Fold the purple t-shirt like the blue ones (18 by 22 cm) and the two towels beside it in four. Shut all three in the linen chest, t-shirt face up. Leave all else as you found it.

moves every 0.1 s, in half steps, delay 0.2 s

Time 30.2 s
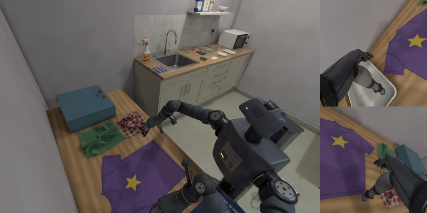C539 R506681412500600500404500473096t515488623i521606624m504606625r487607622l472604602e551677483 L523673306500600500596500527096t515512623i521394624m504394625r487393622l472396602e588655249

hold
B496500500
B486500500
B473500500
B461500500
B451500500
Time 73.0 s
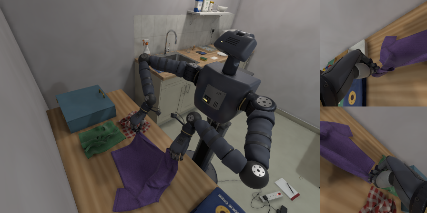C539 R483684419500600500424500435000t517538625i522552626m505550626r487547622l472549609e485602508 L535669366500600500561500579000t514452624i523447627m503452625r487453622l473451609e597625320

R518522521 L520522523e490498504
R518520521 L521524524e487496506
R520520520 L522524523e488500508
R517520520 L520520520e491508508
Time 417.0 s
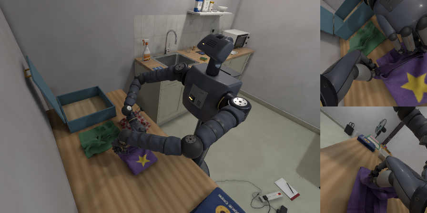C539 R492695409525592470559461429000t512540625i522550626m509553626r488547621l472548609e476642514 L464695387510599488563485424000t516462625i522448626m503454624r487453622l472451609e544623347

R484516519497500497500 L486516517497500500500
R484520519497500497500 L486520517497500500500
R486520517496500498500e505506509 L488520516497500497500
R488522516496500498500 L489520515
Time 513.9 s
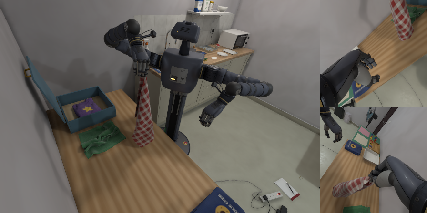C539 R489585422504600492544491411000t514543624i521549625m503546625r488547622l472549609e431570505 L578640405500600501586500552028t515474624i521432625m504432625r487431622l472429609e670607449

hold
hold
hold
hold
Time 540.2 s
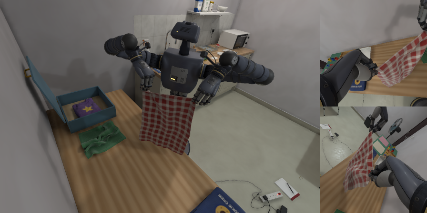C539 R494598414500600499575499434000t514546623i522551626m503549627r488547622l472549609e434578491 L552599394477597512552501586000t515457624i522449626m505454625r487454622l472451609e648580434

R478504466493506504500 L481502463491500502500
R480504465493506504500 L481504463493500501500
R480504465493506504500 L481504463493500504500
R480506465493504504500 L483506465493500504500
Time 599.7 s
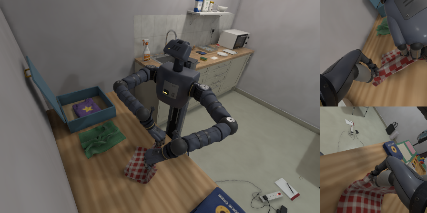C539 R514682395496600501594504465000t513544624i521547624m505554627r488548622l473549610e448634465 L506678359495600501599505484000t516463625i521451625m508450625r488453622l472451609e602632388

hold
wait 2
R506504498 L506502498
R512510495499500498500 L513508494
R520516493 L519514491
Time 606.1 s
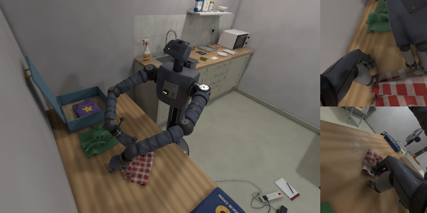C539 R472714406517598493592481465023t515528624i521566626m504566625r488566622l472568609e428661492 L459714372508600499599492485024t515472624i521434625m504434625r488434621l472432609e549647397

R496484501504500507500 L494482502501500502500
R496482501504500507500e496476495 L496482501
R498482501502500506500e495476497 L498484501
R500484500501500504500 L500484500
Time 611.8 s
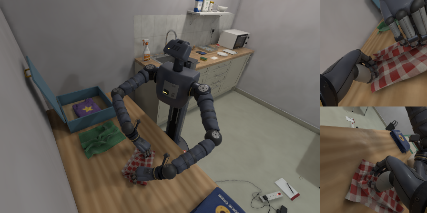C539 R495711397500600500593500464017t515529624i521559625m504562625r488563622l473565609e440654474 L490714357470595505594531485006t515463624i521443625m504443626r488442621l472440609e591659390

Rt500504500i500495500m500495500r500494500l500496500
Rt500504500i500495500m500494500r500494500l500496500
Rt500504500i500494500m500494500r500494500l500496500
Rt500504500i500495499m500494499r500494500l500496500
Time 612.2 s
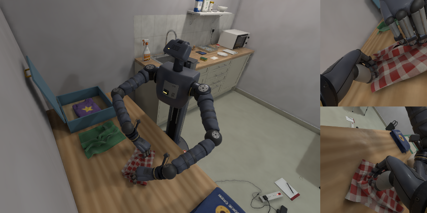C539 R495711397500600500593500464007t515533624i521554626m504556626r488556622l473560609e440654474 L490714357470595505594531485006t515463624i521443625m504443626r488442621l472440609e591659390

Rt500505500i500494499m500494500r500494500l500496500
Rt500505500m500495500l500496500
Rt500507500l500496500
Rt500506498i499497499m500498499l500494500
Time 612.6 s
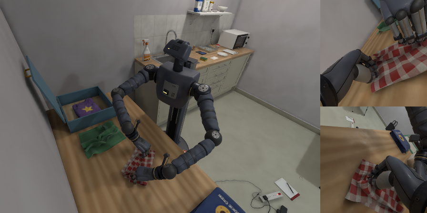C539 R495711397500600500593500464000t515536625i521551626m504549626r488548622l472555609e440654474 L490714357470595505594531485006t515463624i521443625m504443626r488442621l472440609e591659390

Rt502524491i498487495m501492496
Rt504538480i497478489m502488493
Rt506546473i497473486m502486492
Rt506545473
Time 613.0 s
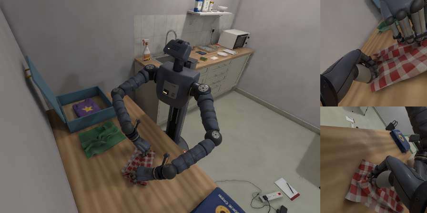C539 R495711397500600500593500464000t515538625i521550625m503547626r488547622l472549609e440654474 L490714357470595505594531485006t515463624i521443625m504443626r488442621l472440609e591659390

hold
hold
hold
R497496503 L494500502
R492492507 L488498505
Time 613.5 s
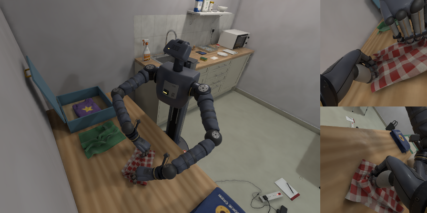C539 R495711397500600500593500464000t515541624i522550626m504543624r488547622l472549609e440654474 L490714357470595505594531485006t515463624i521443625m504443626r488442621l472440609e591659390

R488490510e487488509 L482498507500500497500
R485488513 L478498508
R485490513 L475496508499500496500
R485492513 L475498508
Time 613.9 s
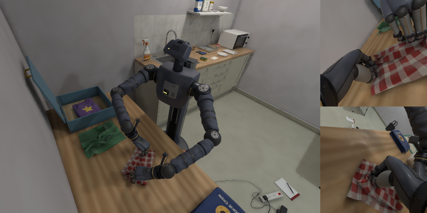C539 R493710398500600500593500464000t515542624i522550626m504544624r488547622l472549609e438653475 L488714358470595505594530485006t515463624i521443625m504443626r488442621l472440609e589658390

R485496513500500497500 L475498508500500497500
R485500513 L475500511500500497500
R483502514499500496500 L475500508497500497500
R483502514 L475500508e477490498
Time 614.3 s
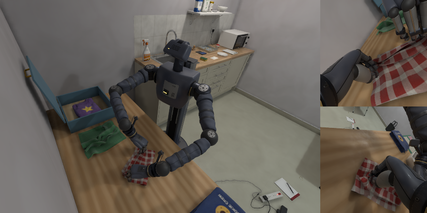C539 R490708401500600500593500464000t515542624i522550626m504544624r488547622l472549609e435652479 L482713360473596505595528485006t515463624i521443625m504443626r488442621l472440609e584658390

R483504514497500497500 L475500508500500497500
R488504513499500496500 L475500508500500497500
R486504512499500496500 L477500510
R486506512499500496500 L475500508499498498500
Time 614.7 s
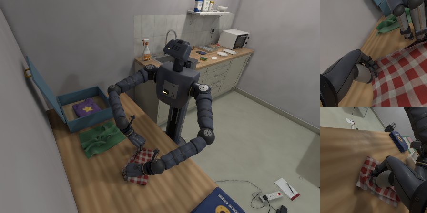C539 R486709404503600499593496465000t515542624i522550626m504544624r488547622l472549609e431654484 L476714362475597504596525485006t515463624i521443625m504443626r488442621l472440609e577656390

R486506512 L475500508499500496500
R488506510499500496500 L475500511
R489508509 L477502510500500497500
R489510509497500497500 L475502508
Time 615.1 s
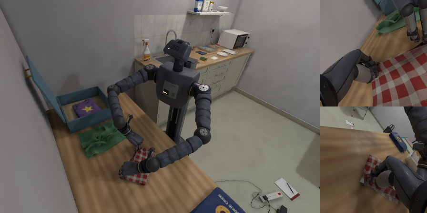C539 R483710407506600498593494464000t515542624i522550626m504544624r488547622l472549609e429655486 L471714363477597504596523485006t515463624i521443625m504443626r488442621l472440609e573655391

R491508508 L478500508499500498500
R492506507500500497500 L482500507499500498500
R494504505500500497500 L485500505
R495506504 L490500504
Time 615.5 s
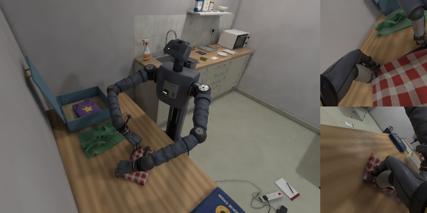C539 R481712408508600496593491465000t514544623i522551626m503546625r488547622l472549609e428657489 L466714365479598504596522485006t515463624i521443625m504443626r488442621l472440609e568655392

hold
Rt507539476
L500500500
hold
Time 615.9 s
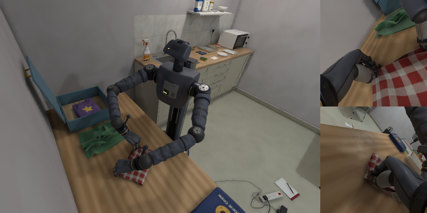C539 R480712409510599497593490465000t514544623i522551626m503546626r488547622l472549609e428658491 L464714366479598503597521485006t515463624i521443625m504443626r488442621l472440609e566655392

hold
hold
R498502501t506536478i496474487m502489493r500501500l500501500 L496500501500500497500
R497504503t504522488i498485493m501498496r499506500l499506501 L491500502
R495504504t502499499i499505500m500513501r500513500l499515501e497496503 L485498505
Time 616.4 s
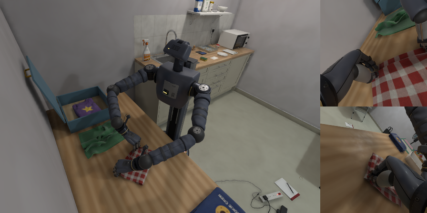C539 R480712409509599497593490465000t514545623i522551626m503547626r488547622l472549609e428658491 L464714366479598503597521485006t515463624i521443625m504443626r488442621l472440609e565655392

R494504505t501482502i499513500m500516501r500516501l500516500e495496507 L482498507499500498500
R491502508t501476504i496518500m500512501r501510500l500511500e494498508 L482498507
R489500509t503474504i497516499m501511500r500508499l501507499 L480500507499500498500
R488498508t501490501i498507500 L481500506
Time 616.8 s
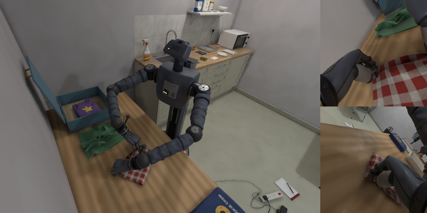C539 R479713410509599497593490465000t513547621i523554626m503556625r487558622l471561610e427658491 L461714367481598503597520485006t515463624i521443625m504443626r488442621l472440609e562655393

R488498508t500499500i499501500m501506500 L481498506500500497500
R487498509500500503500t500503500m500503500 L481496506
R485498507t500503500i500497500 L482496507
R485492505501500502500 L488490508499500498500
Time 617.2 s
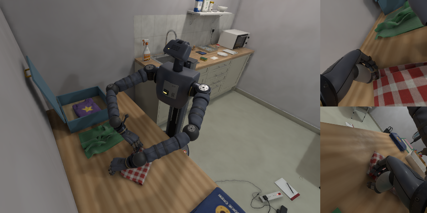C539 R477713412509599497593490465028t515524625i521568625m504566625r487566621l472568609e426658493 L457714368482598503597518485006t515463624i521443625m504443626r488442621l472440609e558655395

R487486500503500503500i501498500 L492484507499500496500e492480499
R492484499i501498500m500499500 L495482504e493478498
R494482500500500503500i500499500 L497482503
R496480501500500503500m500498500 L497480503499500498500
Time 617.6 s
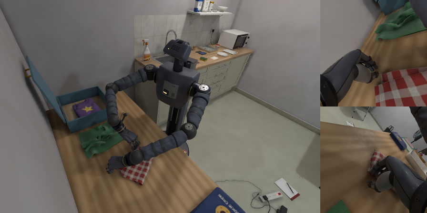C539 R473711413507600497593493465024t515527625i521566625m504568625r487566621l472568609e424656495 L454711370484599503598516485006t515463624i521443625m504443626r488442621l472440609e554651395

R496482501501500502500i500501500 L498480501
R496484498501500502500 L500482500500500497500
R497486497 L500484500
R500488500 L498488501
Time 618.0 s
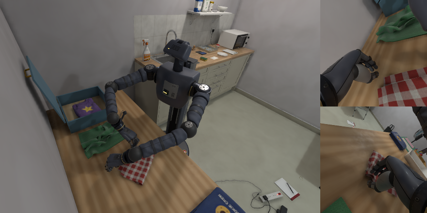C539 R472708413506600498593494465023t515527625i521565625m504566625r487566621l472568609e424654495 L453708370485599502598515484006t515463624i521443625m504443626r488442621l472440609e554649395

R500492500 L500492500
R500496500
hold
hold
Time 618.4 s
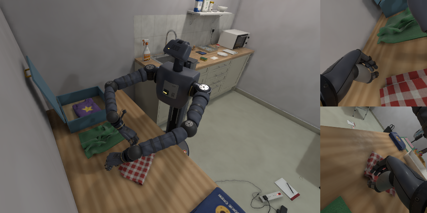C539 R472705413505600498593494465023t515527625i521566625m504566625r487566621l472568609e424653494 L453705370486599502598514484006t515463624i521443625m504443626r488442621l472440609e554647395

hold
R505494496501500502500t500492500i500508500m500508500r500509500l500508500 L508496501t500508500i500491500m500491500r500492500l500492500
R508490491t500491500i500509500m500509500r500510500l500509500 L519490497500500497500t500517500i500483500m500483500r500484500l500487500
R514484485501500504500l500508500 L529482494499500496500t500517500i500483500m500483500r500485500l500488501
R517480483501500504500 L536478493499500496500r500489500l500489500
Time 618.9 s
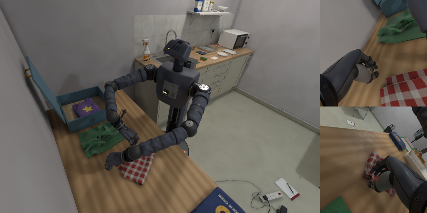C539 R472704412505600498593495464026t515526625i521567626m504567625r487568621l472570609e424652494 L454705370486599502598514484008t515465624i521442625m504441626r488441621l472439609e555647394

R518478481501500504500 L537478491499500496500i500496500
R518478481502500506500e513478473 L537478491500500494500
R517476483502500506500e512474477 L536476493500500494500
R517478483501500504500e511478480 L537478494499500496500
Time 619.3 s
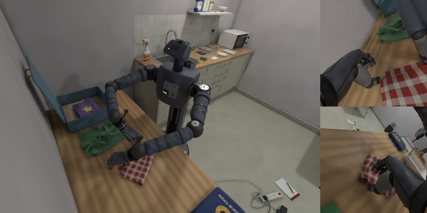C539 R475700409502600499593498465041t515519625i521575626m504575625r487576621l472577609e426650489 L461701369489599501598511485041t515481624i521425625m504425626r488425622l472424610e562643391

R517480483501500504500 L534480494499500496500
R514482485 L529484494e520480493
R511488491501500502500 L522488494500500497500
R506492495501500502500 L516490497500500497500
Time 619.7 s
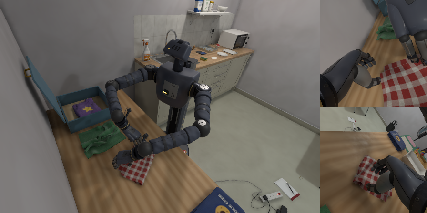C539 R479695404498600501593503465041t515518625i521575626m504575625r487576621l472577609e430644483 L470695367493600501599507485042t515482624i521425625m504425626r488424622l472423609e570638389

hold
R502498499
hold
hold
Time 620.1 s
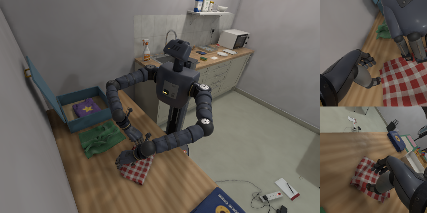C539 R480694403497600502593504465041t515518625i521575626m504575625r487576621l472577609e430643482 L473694366495600501599505485042t515482624i521425625m504425626r488424622l472423609e572637388

R509500498t500504500i500497500m500497500r500496500l500497500 L509500498t500496500i500504500m500504500r500504500l501503500
R522500494t500509499i500496500m500498500 L519500494t501490499m500503499
R535502491500500503500t500503500i500497500m500497500r500498500 L531502489500500503500t500497500i500503500m500503500r500503500
R542504487501500504500t500509498i500495499m500498499r500499500 L538504489t501490498i500505499m500504499l500501500
R546506486t500498500i499500500m500499500 L541508489500500503500t499503501i499500500m500501500
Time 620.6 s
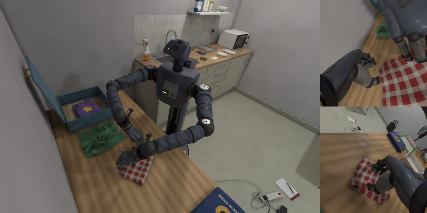C539 R483694403497600501593503465036t515522625i521573626m504573625r487573621l472575609e432643480 L475694366495600501599505485036t515478624i521428625m504427626r488427622l473425609e573637388

R545510488500500503500i500501500 L539510487501500504500i500499500
R543514489501500504500 L538514489
R542516490 L536516490501500502500t500502500
R539522490501500504500e526500478 L533522490501500504500
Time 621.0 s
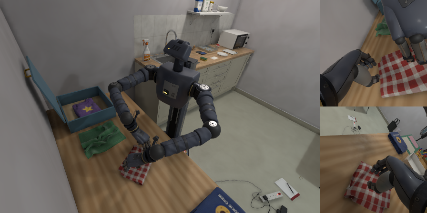C539 R493696400494600502593507465032t515524624i521571625m504572625r487572621l472575609e438644473 L484696362491600501598509485033t515477625i521429625m504429625r488428622l473426609e584640387

R536528490e527504476 L532526491501500504500
R532532491e521510484 L528532492501500504500
R524538495501500502500 L520538493
R517536496 L515538495500500503500e510516502
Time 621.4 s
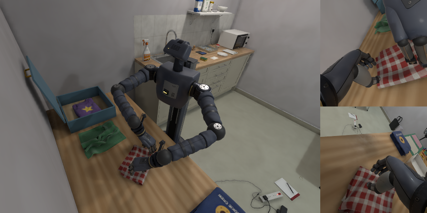C539 R502701397491600503593509465034t515523624i521572625m504572625r487572621l472575609e444645469 L492701360489599502598511485034t515478624i521428625m504429625r488428622l473426609e591644387

R511532498 L510532496
R510524499 L507526496
R507518499 L504516499501500502500
L501508502
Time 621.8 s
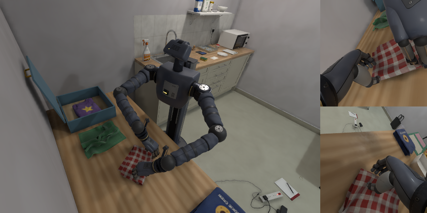C539 R505708396491599504593510465034t515523624i521572625m504572625r487572621l472575609e446648467 L495708359487599502598513485034t515478624i521428625m504429625r488428622l473426609e592646388

hold
hold
hold
hold
R500508500 L500508500
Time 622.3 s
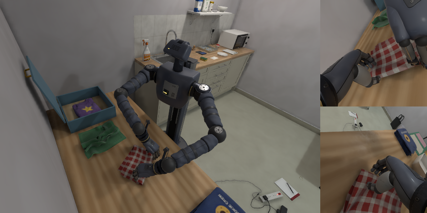C539 R506710396491599504593510465034t515523624i521572625m504572625r487572621l472575609e447649467 L495710359486599502598514485034t515478624i521428625m504429625r488428622l473426609e592648388

R502516499 L500516500
R503520500 L500520500
R504520499 L500520500
R504520499 L498520501
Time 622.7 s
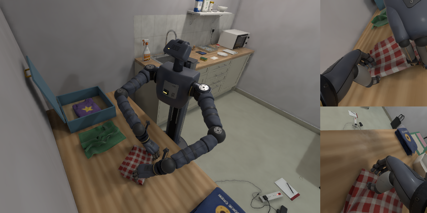C539 R506713396491599504593510465034t515523624i521572625m504572625r487572621l472575609e448650467 L495713359486599502598514485034t515478624i521428625m504429625r488428622l473426609e592649388

R503518500 L498516501
R500510500 L500510500
R500504500
hold
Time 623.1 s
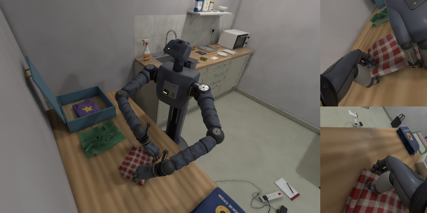C539 R507716396491600504593510465033t515523624i521571625m504572625r487572621l472575609e449653467 L495716359486599502598514485034t515478624i521428625m504429625r488428622l473426609e591652389

hold
Rt500503500i500497500m500496500r500496500l500495500 Lt500496500i500504500m500504500r500504500l500504500
Rt500504500i500496500m500495500l500494500 Lm500505500r500505500l500505500
Rt500504500m500495500r500496500l500494500 Li500504500r500505500
Rt500504500i500496500m500495500r500496500l501495500 Lt500496500i500504500m500505500r500505500l500505500
Rt500504500i500496500m500495500r500496500l501495500 Lt500496500i500504500m500505500r500505500l500505500
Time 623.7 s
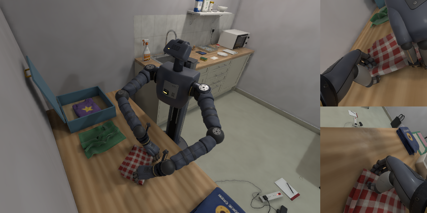C539 R507716396491600503593510465029t515525624i521569625m504569625r487569621l472571609e449653467 L495716359486599502598514485030t515476624i521431625m504432625r488431622l472429609e591652389

Rt500504500i500496500m500495500r500496500l500495500 Lt500496500i500504500m500505500r500505500l500505500
Rt500504500i500496500m500495500r500496500l500496500 Lt500495500i500504500m500505500r500505500l500506500
Rt500504500i500496500m500495500r500496500l500496500 Li500504500m500505500r500505500l500506500
Rt500505500i500496500m500494500r500496500l500495500 Lt499495500i500505500m500505500r500505500l500506500
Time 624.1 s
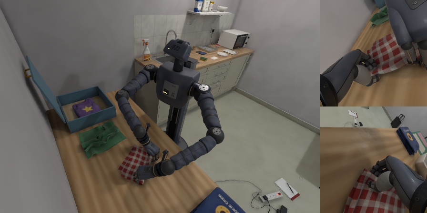C539 R507717396491600504593510465019t515529624i521564625m504563625r487564621l472564609e449653467 L495716359486599502598514485021t516473624i521436625m504438625r488438622l472435609e591652389

Rt500505500i500495500m500494500r500496500 Lt499495500i500505500m500505500r500505500l500506500
Rt500506500i500495500m500493499r500496500l500495500 Lt499494500i500505500m500506500r500505500l500506500
Rt500503500i500494500m500493499r500496500l500495500 Lt500494500i500505500m500506500r500505500l500506500
Rt500503499i500493500m500497499r500496500l500495500 Lt500493499i500505500m500507499r500505500l501506500
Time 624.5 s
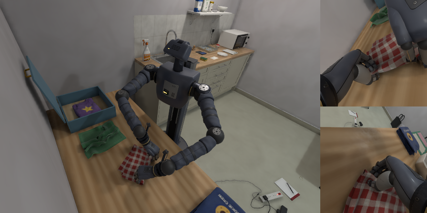C539 R507716396491600503593510465014t515530625i521561626m504559627r487559621l472559609e449653467 L495716359486599502598514485012t515469625i521442625m504443626r488444622l472443609e591652389

Ri500492499r500496500l500495500 Lt500492499i500505500m501508499r500505500l501505500
Ri499491499r500495500l500495500 Lt500496499i500506500m501503499r500505500
Ri499491498r500495500 Li500506499r500504500
Ri499490498r500495500l501497500 Lt500494499i500504499m500504498
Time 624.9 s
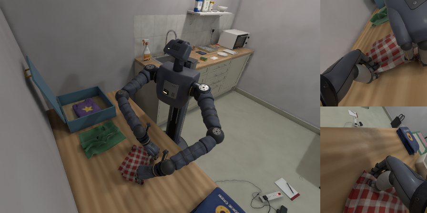C539 R507716396491600503593510465013t514529625i522557627m504557627r487555621l472553609e449653467 L495716359486599502598514485006t515467625i521446626m503446627r488449622l472449610e591652389

Rt503521494i499487495m500493497r500494500 Lt502477493i499509496m500509496
Rt505537485i498480491m501489495 Lt504462483i498516492m501513494
Rt508548474i497475486m501487493 Lt506452473i497523487m501516491
Rt509543476i497477487m501489494
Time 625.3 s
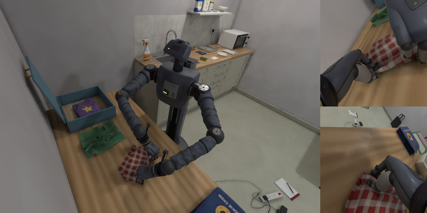C539 R507716396491600503593510465010t513529625i521552626m504555626r487551622l472549609e449653467 L495716359486599502598514485004t515467626i521449626m504447627r488453622l473451610e591652389

Rt509541477
Rr502492496
Rm500487494
Rt509541477i497475487
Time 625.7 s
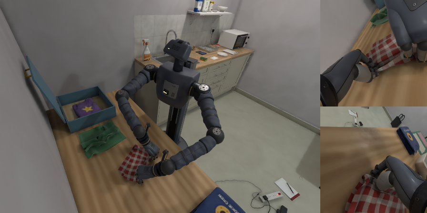C539 R507716396491599503593510465000t512537623i522550625m504553625r487549623l473549609e449653467 L495716359486599502598514485001t515464625i522449626m507447627r488453622l473451610e591652389

hold
R498498501i497474487 L500502500
R497490503t510542476i497474486m504487494 L500494500500500497500
R497478503 L497484500499500496500
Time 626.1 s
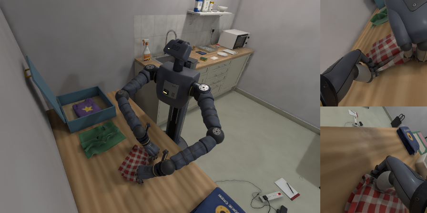C539 R507717396491599503593510465000t511537623i521550626m501552625r487547622l473549609e449653467 L495716359486599502598514485001t515463625i522449626m507447627r488453622l473451610e591652389

R494468502499500498500 L494470500498500494500
R493462504t510543476m502486493 L491462502499500496500e493470495
R491462505500502497500 L490462504499500496500e490468495
R491464505499502496500 L490462504499500496500
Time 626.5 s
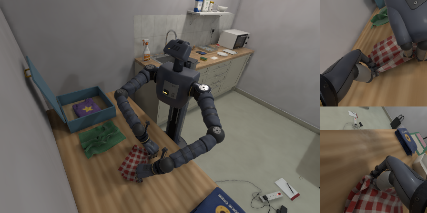C539 R506711396491600503593509465000t511537623i521548625m504552626r487547622l473549609e447651467 L494711359489599502598511485001t516463625i522449626m507447627r488453622l473451610e590649388

R490464504e484476509 L487462503499500496500
R488464505 L484464503
R485464507500500497500 L485464505500500497500
R485468507 L485466505499500496500
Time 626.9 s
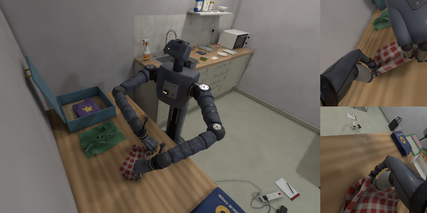C539 R504703397493600502593507464000t511537624i521548625m509552626r487547622l473549609e444647469 L491703360492600501598508485000t516463625i522449626m507447627r488453622l473451610e589643387

R487474506499500498500 L484470503
R490480504 L487478503
R493484504 L491484502499500498500
R497490503 L496488501
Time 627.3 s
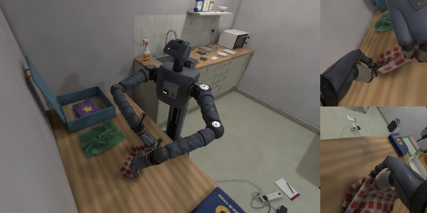C539 R501697398495600502593506464000t511537624i521548625m509552626r487547622l473549609e441644471 L488697362494600501599506485000t516463625i522449626m507447627r488453622l473451610e586639387

R498496501
hold
hold
hold
hold
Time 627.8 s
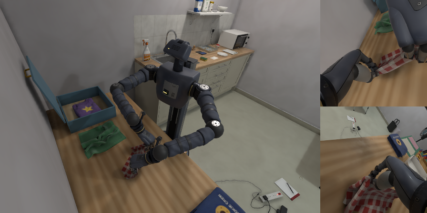C539 R500695398495600502593506465000t511537624i521548625m509552626r487547622l473549609e440643472 L487695362495600501599505485000t516463625i522449626m507447627r488453622l473451610e585637387

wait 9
R494490502500500497500 L493488501
R487476506 L487476503502500499500
R479462510 L480460507500500497500
R475450511499500498500 L474448509e474466501
R474444512 L474444509497500497500
